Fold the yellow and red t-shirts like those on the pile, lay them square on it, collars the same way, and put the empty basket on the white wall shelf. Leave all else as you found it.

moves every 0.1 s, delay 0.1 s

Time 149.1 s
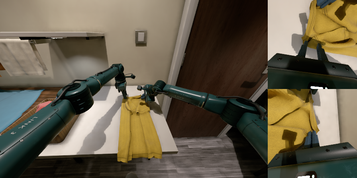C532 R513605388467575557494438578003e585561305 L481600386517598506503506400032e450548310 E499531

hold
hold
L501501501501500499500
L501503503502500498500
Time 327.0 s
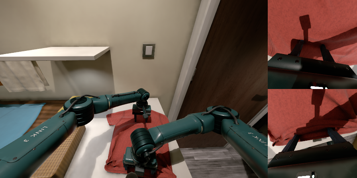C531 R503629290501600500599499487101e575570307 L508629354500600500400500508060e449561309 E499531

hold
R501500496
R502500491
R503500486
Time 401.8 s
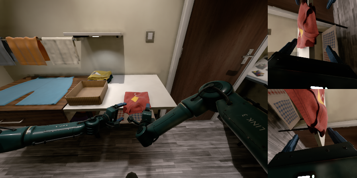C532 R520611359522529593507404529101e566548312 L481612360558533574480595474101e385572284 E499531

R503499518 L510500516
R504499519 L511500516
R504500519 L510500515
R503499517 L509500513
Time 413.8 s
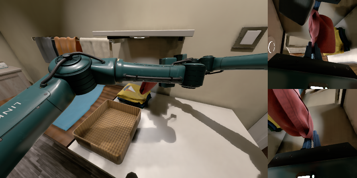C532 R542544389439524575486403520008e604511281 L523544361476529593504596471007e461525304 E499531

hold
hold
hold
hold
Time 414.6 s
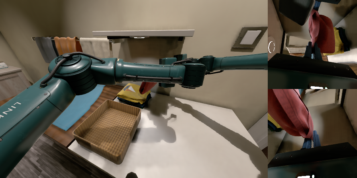C532 R542544389439524575486403520008e604511281 L523544361476529593504596471007e461525304 E499531

hold
hold
hold
hold
hold
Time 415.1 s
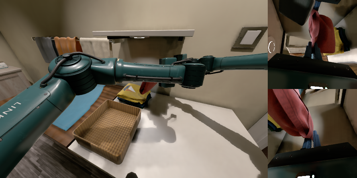C532 R542544389439524575486403520008e604511281 L523544361476529593504596471007e461525304 E499531

hold
R499500500 L499500500
R495500502500499500500 L496500502500499500500
R490500505500498500500 L492500504500498500500
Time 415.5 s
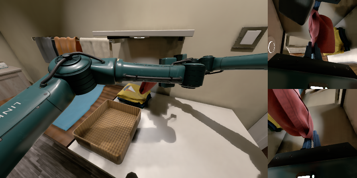C532 R542544389439524575486403520008e604511281 L522544361476529593504596471007e461525304 E499531

R485500509501498501500 L487500507501497501500
R481501510501497501500 L484501508501497501500
R480501510501497501500 L483501509501497501500
R480500510501497501500 L483501508500497501500
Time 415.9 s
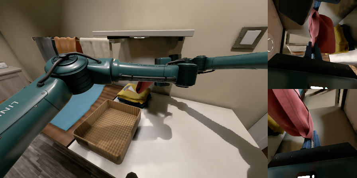C532 R535544393436523573487403519008e601512286 L517544364472528592503596472007e458525305 E499531

R480501510501497501500 L483500508500497501500
R480501510501497501500 L484500508501497501500
R480500510501497501500 L484501509501497501500
R480501510501497501500 L483501508501496501500
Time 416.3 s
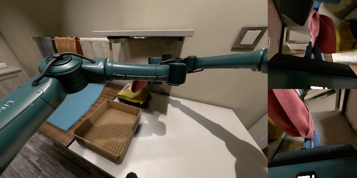C532 R526544397432521570488402517008e595514292 L510544368468526591503596473007e454526306 E499531

R480501510501497501500 L483501508501496501500
R480501510501497501500 L483501508501497501500
R480500511501497500500 L482501509500497500500
R478501511500497500500 L481501509500497500500
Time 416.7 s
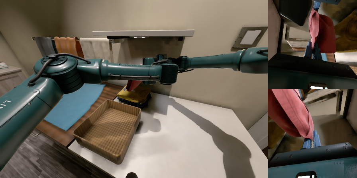C532 R518544402429519567488402516008e588516298 L502544371463525590502597475007e450526307 E499531

R476501511500497500500 L481501510500497500500e489497500
R476502511501497500500 L480501510500497500500
R477501511501497500500 L480500509500497500500
R478501512500497500500 L481500509500497501500
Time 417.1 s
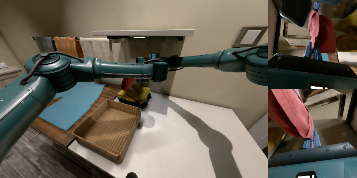C532 R508544407425519564488402515008e578518303 L494544375459525588504597475007e445525308 E499531

R479501511500497501500 L482501509500497501500
R481502509 L483502508500497500500
R484503507501498500500 L486502507501497500500
R487503506501497500500 L489503505501497500500
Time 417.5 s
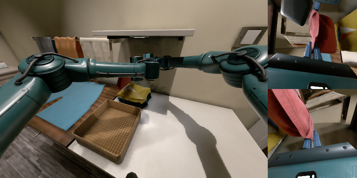C532 R499545411423518561488402514008e567522307 L487545379455524586504597475007e441526308 E499531

R491508505500498500500 L492508504500498499500
R493513503500500499500 L494513503
R495514502500500499500 L496514502
R498512501500500499500 L497512501500500499500
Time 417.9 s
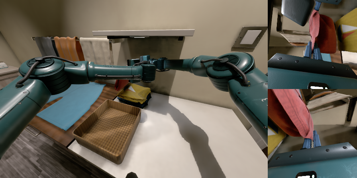C532 R495549412422519559487402514008e562526310 L483549381453524585505597475007e439528309 E499531

R500507500 L499508500
hold
hold
R500500500
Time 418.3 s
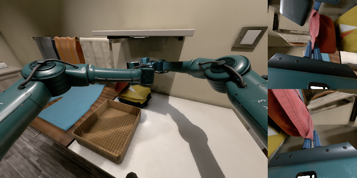C532 R495551413422519559487402514008e561528310 L483552381454525585505597475007e438530309 E499531

hold
hold
L500499499
R499500499
hold
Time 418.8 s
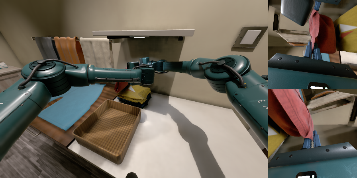C532 R495552413422519559487402514008e561528310 L483551381454525585505597475007e438530309 E499531

hold
hold
hold
hold
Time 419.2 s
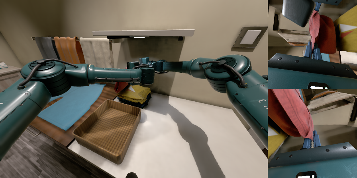C532 R495552412422519559487402514008e561528310 L483551381454525585505597475007e438530309 E499531

hold
R502505499500499499500 L502505499499500498500
R504510498 L504510498498500497500
R507515497499499497500 L507515497496499494500
R509516496499498496500 L509517496494499492500
R512516494499498495500 L511517494493499490500e504505501
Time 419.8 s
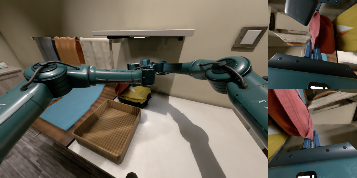C532 R496555412422521558484402515008e563529310 L484555380454529584510596472007e439532309 E499531

R513517493499498495500 L513515494493499489500
R514515494500498495500 L514515494493499489500
R514516494499497495500 L513516494492498489500
R513516494499497494500 L513516494492498489500
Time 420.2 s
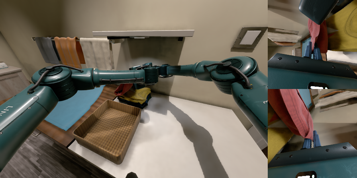C532 R501562409422527556477404515008e566529310 L490562378459544580524590463007e441535310 E499531

R513516494499498494500 L513516494492498489500
R513516494499498494500 L512516495492498489500
R513516494499498494500 L512516495492498489500
R512516495499498494500 L512516495492498489500
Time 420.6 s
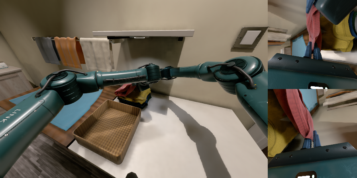C532 R507569407422534553469406516008e569528309 L495569375465559573539580454007e444539311 E499531

R512516495499498495500 L513517494492498490500
R513517495499498494500 L513517495493498491500
R513517494499498494500 L513517495494498492500
R512517494499499494500 L512516495494498493500
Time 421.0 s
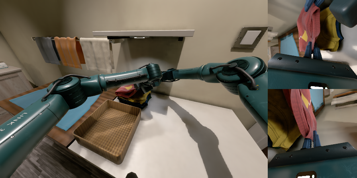C532 R512576405424541550461409516008e571529309 L501576373472571565551568447007e446544311 E499531

R512517495499499494500 L512517494495498493500
R512516495500499494500 L512516495496498494500
R511515496499499495500 L510515496496498494500
R508512496499500496500 L508512496496499495500
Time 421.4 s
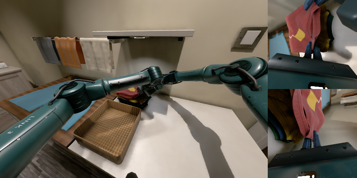C532 R518583403427548549454413516008e573529308 L506583371478578558559559444007e449548311 E499531

R505509497499500497500 L506509497497499497500
R503505499 L504505498
R502502500
L500500500500500499500
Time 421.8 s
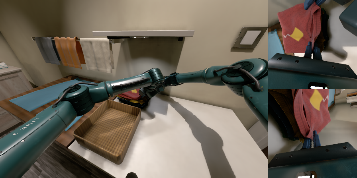C532 R520587402429551548450415517008e574530308 L508587370480581555562554443007e450550310 E499531

hold
hold
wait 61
R499501501 L499501501
R497501502 L498501502
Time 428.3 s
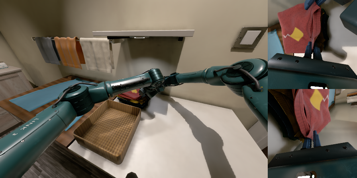C532 R520587402429551548450415517008e574530308 L508587370481581555563553443007e450551310 E499531

R496502502 L496502503
R496502502 L496502502
R497502502 L497502502
R497501502500500500514 L497501502500500500506
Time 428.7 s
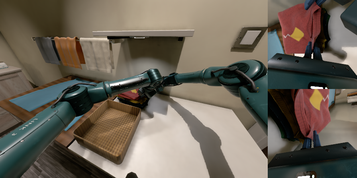C532 R519588402429551548450415517008e573531309 L507588371481581555563553443007e449551310 E499531

R498500502 L497500502
R499498501 L499498501500500500515
R500496500 L500496500
R501495499500500500503 L502495499500500500503
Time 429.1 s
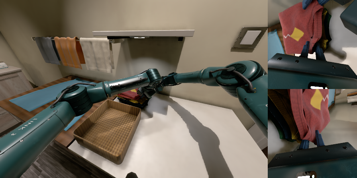C532 R518587403429551548450415517022e572531309 L506587371481581555563554443022e449551310 E499531

R506494497 L506494497
R511493496 L511493495e509492499
R514493495 L514493494
R513494494 L513493494500500500503
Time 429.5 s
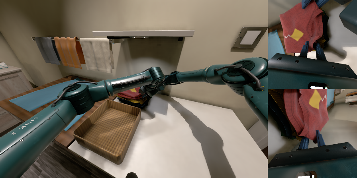C532 R521585402429551548450415517025e574529308 L509585370481581555563554443025e451549310 E499531

R513495494 L513495494
R513494494500500500503 L513495494
R513494494 L514495494
R513495494 L513495494
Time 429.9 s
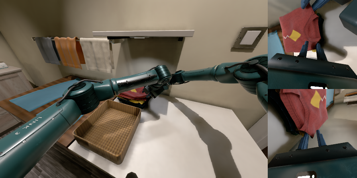C532 R527583399429551548450415518028e579526305 L515582367481581555563553443028e456547309 E499531

R513495494 L513495494
R513495494 L513495494
R512495494 L514495494
R513495494 L512495494
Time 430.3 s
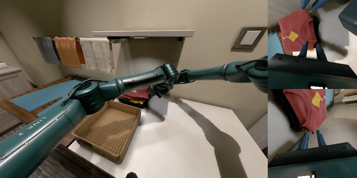C532 R532580397429551548451415518028e584524302 L521580365481581555563553443028e461546308 E499531

R512495494 L512495494
R511495495 L511495495
R508496496 L509496495
R506498496 L506497497
